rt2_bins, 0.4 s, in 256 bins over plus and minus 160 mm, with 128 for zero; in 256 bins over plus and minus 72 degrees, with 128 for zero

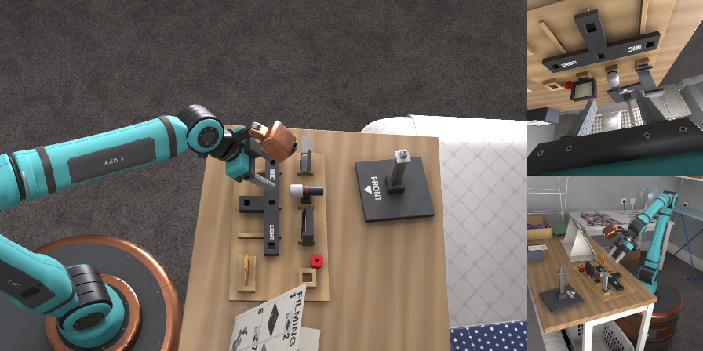R 570 130 157, 63 -6 -77, 10 99 0, 68. Camera 502 -669 1482, 4 51 -86, 99 -11 -2

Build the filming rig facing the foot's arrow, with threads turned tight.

0 79 124 86 127 128 127 98
